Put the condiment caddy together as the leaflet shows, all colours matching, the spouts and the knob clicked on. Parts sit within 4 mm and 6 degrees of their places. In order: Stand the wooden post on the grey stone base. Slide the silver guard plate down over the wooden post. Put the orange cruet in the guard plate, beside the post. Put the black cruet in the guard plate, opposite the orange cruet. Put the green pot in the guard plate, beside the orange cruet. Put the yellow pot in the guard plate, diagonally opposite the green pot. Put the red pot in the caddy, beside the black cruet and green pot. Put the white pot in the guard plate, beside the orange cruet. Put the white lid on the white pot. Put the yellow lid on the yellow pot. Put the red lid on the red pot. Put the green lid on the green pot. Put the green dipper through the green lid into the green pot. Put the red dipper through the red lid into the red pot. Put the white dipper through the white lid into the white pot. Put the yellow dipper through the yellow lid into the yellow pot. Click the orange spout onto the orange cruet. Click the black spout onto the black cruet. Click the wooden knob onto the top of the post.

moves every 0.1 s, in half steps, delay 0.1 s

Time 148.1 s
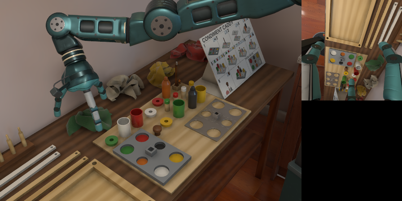C536 R444640433500600500448500585148t500416653i573542653m427542653e501579444

hold
B502500494
B507500479
R500500503 B513500461
R499500508 B516499448
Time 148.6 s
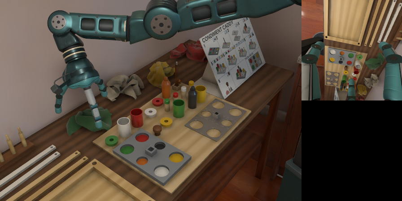C536 R444640439500600500451499587148t500416653i573542653m427542653e501579447

R499502511 B517499447
B514499458
B508500477
R501496490
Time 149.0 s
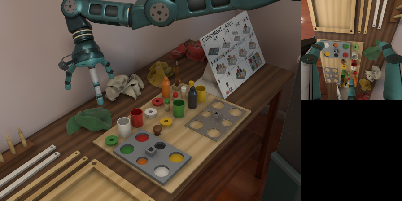C536 R444641467500600499463500593148t500416653i573542653m427542653e502579466

R501496484
hold
hold
hold
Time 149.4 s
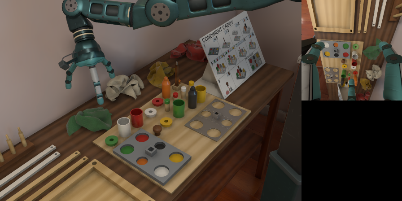C536 R445640465500600500463500593148t500416653i573542653m427542653e502579467

hold
hold
hold
hold
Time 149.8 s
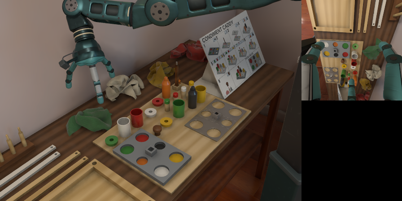C536 R444641467500600500463500593148t500416653i573542653m427542653e502579467

hold
R500504503500508500500t500504500i497498500m503498500
R500506503500518500500t500509500i492495500m508495500
R501510501500530500500t500512500i490494500m510494500
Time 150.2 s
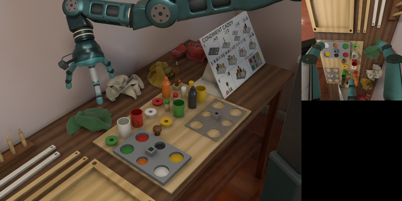C536 R444641466500600500467500594147t500418653i571541653m429541653e503580467

R501510501500536500500t500510500i491495500m509495500
R507514507500538500500t500507500i491495500m509495500
R514514518500540500500t500505500i491495500m509495500
R523514532500540500500t500505500i491495500m509495500
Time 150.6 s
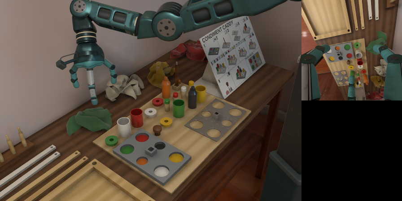C536 R445643467500600500491500600120t500431653i559534653m441534653e507590468

R527512541500540500500t500506500i491495500m509495500
R532512548500538500500t500507500i490495500m510494500
R535514551500538500500t500508500i490494500m510494500
R538514554500538500500t500508500i490494500m510494500
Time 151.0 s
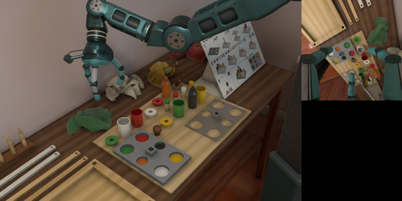C536 R451646476500600500520500598098t500438653i548528653m452528653e514602471

R541514556500540500500t500508500i490494500m510494500
R542512560500540500500t500508500i490494500m510494500
R544512565500540500500t500508500i489494500m511494500
R547512567500538500500t500510500i489494500m511494500
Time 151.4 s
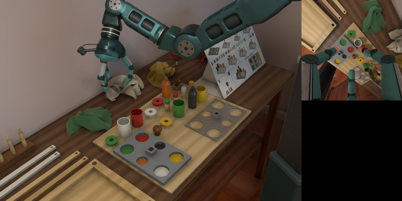C536 R459648488500600500547500588074t500448653i536521653m464521653e523611475

R547514570500538500500t500512500i489494500m511494500
R548514571501540499500t500512500i495497500m505497500
R550514573501540499500t500513500i496497500m504497500
R550512573500538500500i498499499m502499499
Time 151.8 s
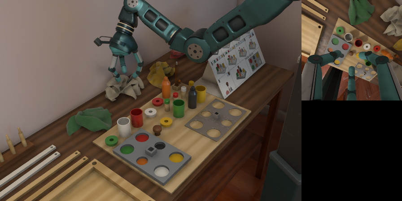C536 R469651502500600500570500572049t500462653i526515653m474515653e532617480

R551512574500538500500t500508497i488493495m512493495
R550512576501540499500t500503500i499499500m501499500
R552514577501540499500t500504499i497498499m503498499
R553514576501538501500t500510497i491495496m509495496
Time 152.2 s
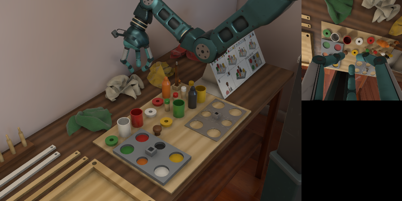C536 R480654518500600500587500550033t500471652i520511651m480511651e540620485

R553514576501538501500t500499500i502501501m498501501
R553512576501540499500t500499501i505503502m495503502
R551512574501540499500
R550512573500538500500
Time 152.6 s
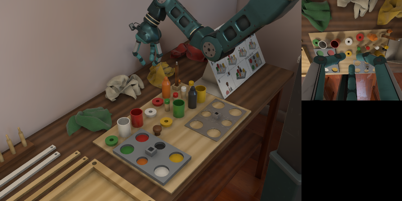C536 R491656534500600500597500523034t500473652i521512652m479512652e547622490

R548514571500538500500
R548512571501540499500
R547512570501540499500
R544512565503538500500
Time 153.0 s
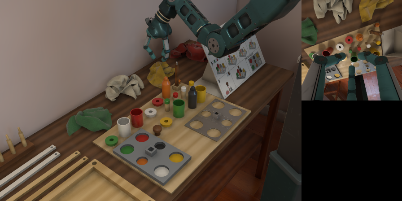C536 R501659548500600499600500495037t500473652i523513652m477513652e552621494

R542512563501538501500
R541512559500540500500
R538512556501540499500
R535514551501538499500
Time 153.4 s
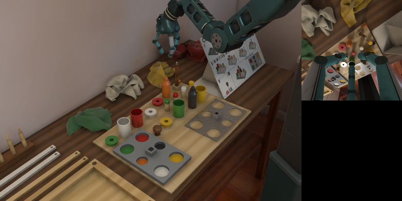C536 R510662561500600499595500468037t500473652i523513652m477513652e556619499

R532514548503538500500
R529518543503540500500
R527526538500538500500
R518540528500528500500
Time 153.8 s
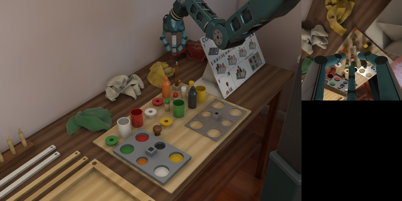C536 R516665571500600500582500443037t500473652i523513652m477513652e558618501

R511548515503516500500
R506536505
R501514501500502500500
hold
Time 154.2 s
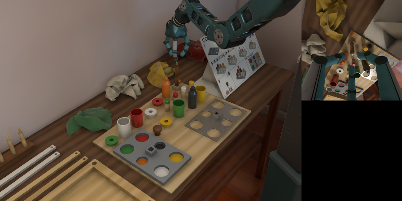C536 R518673574500600500575500434037t500473652i523513652m477513652e558618502

hold
hold
R500508500e500510497
R500518500e501520499
R500522500e501526499
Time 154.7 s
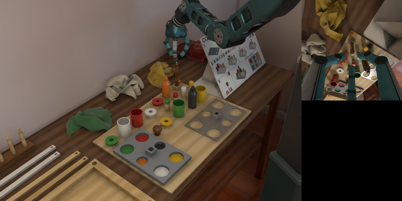C536 R518673574500600500575500434037t500473652i523513652m477513652e558618502

R500514500
hold
hold
hold
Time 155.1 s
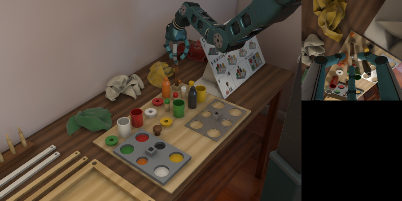C536 R518677574500600500575500434037t500473652i523513652m477513652e558621502

hold
hold
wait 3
R500534500t500505500i495497500m505497500
R500570500503500500500t500510500i491495500m509495500
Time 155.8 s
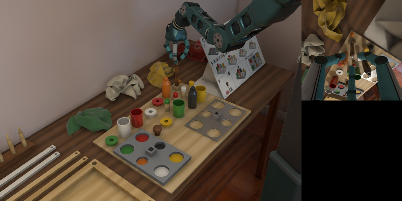C536 R518677574500600500575500434037t500473652i523513652m477513652e558621502

R500588500t500511500i490494500m510494500
R499582501t500511500i490494500m510494500
R499564501t500503499i495497498m505497498
R500544500t500501501i498499500m502499500
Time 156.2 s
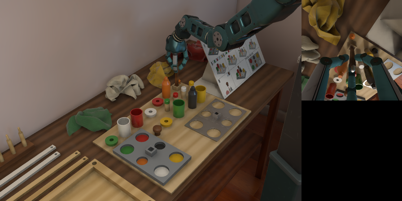C536 R518692574500600500575500434015t500484652i514508653m486508653e558620503

R500522500t500501500i497498499m503498499
Rt500507497i490494495m510494495
Rt500513494i483490490m517490490
Rt500513493i480488487m520489487
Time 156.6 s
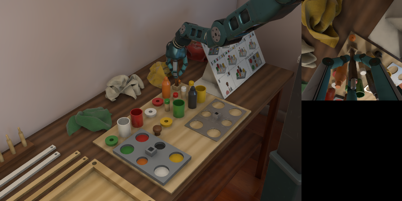C536 R518698574500600501575500434011t500488652i512507653m488507653e557617506

hold
Rt500509495
hold
R500496500
R500476500
R500454494
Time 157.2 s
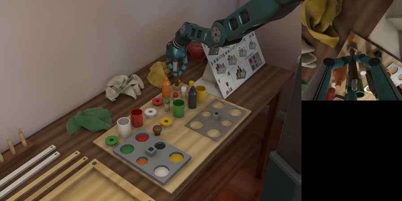C536 R518698574500600501575500434007t500491650i512507652m489507652e557618505

R497442468500488500500
R496442436500476500500
R493450413499468499500
R490456404499464499500
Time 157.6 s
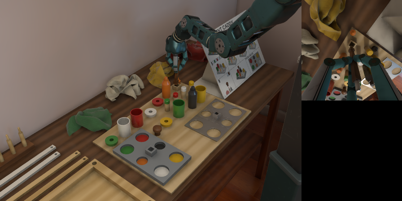C536 R518687568500600501580501440006t500493649i511507652m489507652e560626497

R486464400497460500500
R486472400497460500500
R483480400497460500500
R481486402499460499500
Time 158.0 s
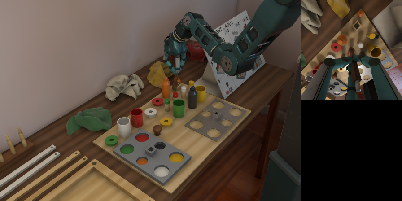C536 R515679548500600501593501463006t500493649i511507652m489507652e563635484

R479492402499460499500
R477496401497460500500
R476500402497460500500
R474502403497462500500
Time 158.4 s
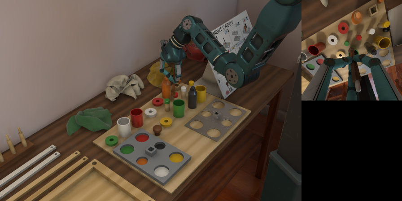C536 R511677528500600501600500491006t500493649i511507652m489507652e565639474

R473506405497462500500
R470510405500462500500
R469514407500462500500
R467514405497462500500
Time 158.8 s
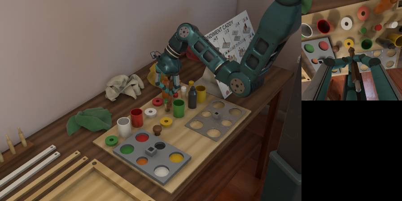C536 R506678508500600501598500518006t500493649i511507652m489507652e566642465

R466512407497462500500
R465514408497462500500i480490488
R462514408499460501500i480490488
R461514410499462501500i480490488m520490488
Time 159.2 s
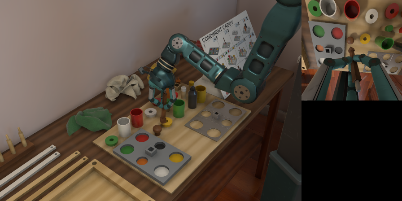C536 R499681489500600501590500544006t500493649i511507652m489507652e566643459

R459514411500462500500i480490488m520490488
R457514414500462500500i480490488m520490488
R463516428499468501500i480490488m520490488
R474520449497478500500i480490487m520490487
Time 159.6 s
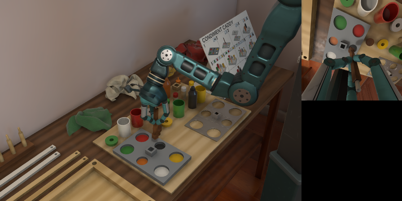C536 R490684470500600501574499567005t500493649i511507652m489506652e562643456

R487514472497488500500i480490488m520490488
Ri480490488m520490488
Ri480490488m520490488
R501500501i480490487m520490487
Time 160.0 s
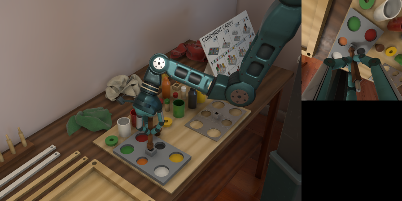C536 R487687463500600500566500575005t500493649i511507652m489506652e560642455

Ri480490487m520490487
Ri480490488m520490488
Ri480490488m520490488
Ri480490488m520490488
Ri480490488m520490488
Ri480490488m520490488
Ri480490488m520490488
R499502499504500498500i480490488m520490488
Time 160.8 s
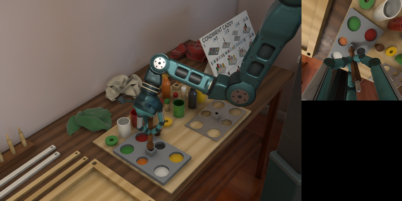C536 R487687463500600500566500575005t500493649i511507652m489506652e560642455

R497506497508500494500i480490488m520490488
R496508496511500491500i480490488m520490488
R496508496511500491500i480490488m520490488
R497510497i480490488m520490488
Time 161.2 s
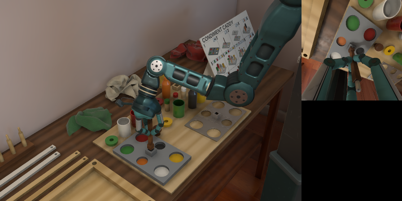C536 R486688463504600505566493574005t500493649i511507652m489506652e559642455

R499512499i480490488m520490488
R500514500i480491488m520490488
R501514501t500506497i480491488m520491488
R501514501i480491488m520491488
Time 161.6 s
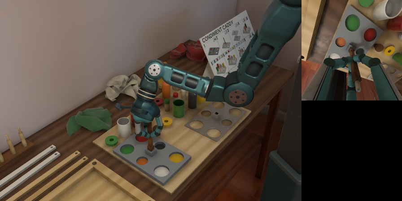C536 R486691462505600507566491574005t500493649i511507652m489506652e558642454

R500514500i480491487m520491487
R499514499i480491488m520491488
R500514500i480491488m520491488
R500510500i480491488m520491488
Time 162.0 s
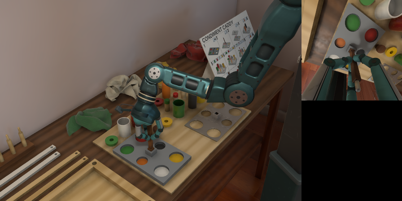C536 R486694462506600507566491574005t500493649i511507652m489506652e558642454

Ri480491488m520491488
Ri480491488m520491488
Ri480491488m520491488
Ri480491488m520491488
Rt500505497i480491488m520491488
Ri480491488m520491488
Ri480491488m520491488
Rt500504498i484493491m516493491
Rt500502499i494497497m506497497
R500500500t500499500i501500500m499500500
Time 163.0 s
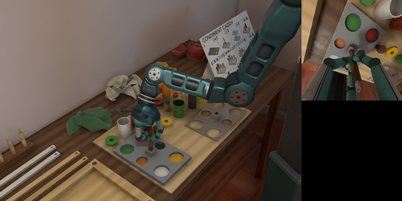C536 R486694462505600507566491574007t500493649i512507652m488507652e558642454

R500498500
Rt500498500i501501500m499501500
R500498500t500497500i501501500m499501500
R500494500t500494501i504502500m496502500
R500474500t500486502i510506499m490506499
R500448503499500501500t500481503i513508500m487508500
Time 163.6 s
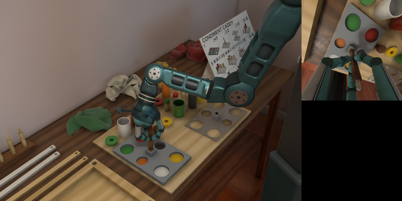C536 R486693462505600507566491574015t500488650i515509653m485509652e558642454

R499428510497504503500t500483502
R500422521497510503500
R503446547499522501500m497502500
R510482566497534500500t500498500
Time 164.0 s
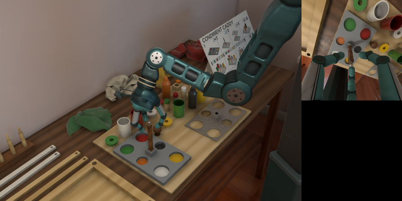C536 R486679465503600506570494571046t500469652i527516653m473516653e557641455

R522512574497540500500
R534528572499540501500
R548530566500540503500
R556524560499540504500
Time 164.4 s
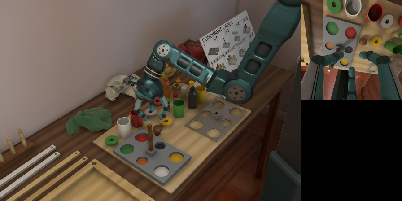C536 R491682480504600503587495549048t500468652i528516653m472516652e560642459

R562522554499540504500
R565524551500540503500
R569524546501540501500
R571524544501540501500
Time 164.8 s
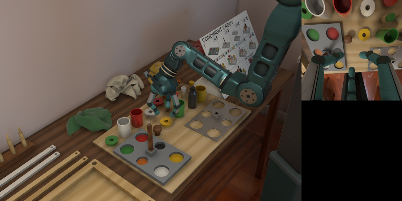C536 R504686491501600501597499523048t500468652i528516653m472516652e570644457

R573524539500540503500
R574528538500540503500
R574528538501540501500
R575528536501540499500
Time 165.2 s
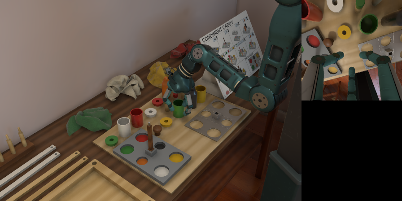C536 R519692499499600500600501494048t500468652i528516653m472516652e580645451

R575528533501540499500
R575528533501540499500
R576530532501540499500
R576530532501540499500
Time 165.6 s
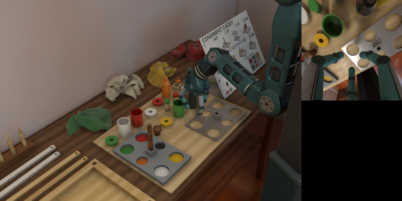C536 R535697507499600500594501466048t500468652i528516653m472516652e585645444

R576530529501540499500
R575528528501540499500
R563528523500534500500
R547528516500524500500
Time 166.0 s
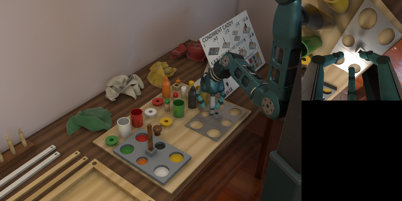C536 R551704513500600500580500440048t500468652i528516653m472516652e585645440

R526518510501514499500
R510508504
hold
hold
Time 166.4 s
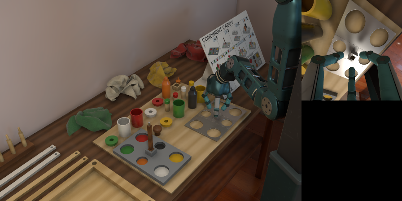C536 R555707514500600500575501433048t500468652i528516653m472516652e585645439

hold
R500514500t500505500i495497500m504498500
R501526501t500511500i490494500m509495500
R501526501t500512500i489494500m510494500
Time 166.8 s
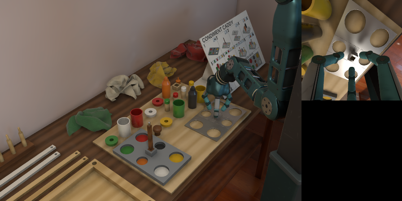C536 R555709514500600501575500434044t500470652i526515653m473515652e585645439

R500516503t500510500i495497500m510494500
R499508501t500505500i495497500m505497500
Rt500501500i497498499m502499499
Rt500504497i490494495m508496495
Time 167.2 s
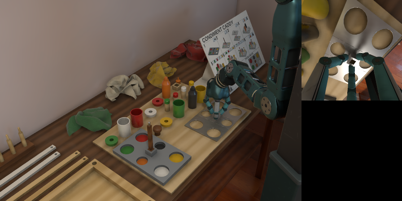C536 R555712515500600501575500434025t500482653i519511654m481511653e585645439

Rt500509495i485491491m514492492
Rt500511494i482489489m517490490
Rt500510495i481489489m519489490
hold
R500494497t500508496
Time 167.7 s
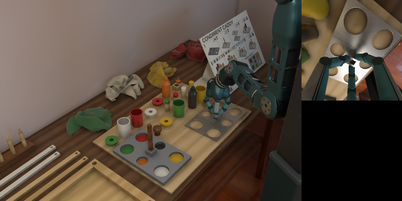C536 R555712515500600501575500434020t500486650i517510652m482510652e585645439

R501478487500494500500i481489489
R500458473500486500500
R496448451500476500500
R490446431500466500500m519490489
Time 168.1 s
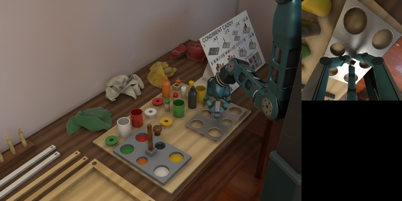C536 R555708512500600501578500437020t500486650i517510652m482510652e585645437

R477446425500460500500
R464446429500460500500i481490489
R450448436497460500500i481490489
R444448443497460500500i480490489m519490489
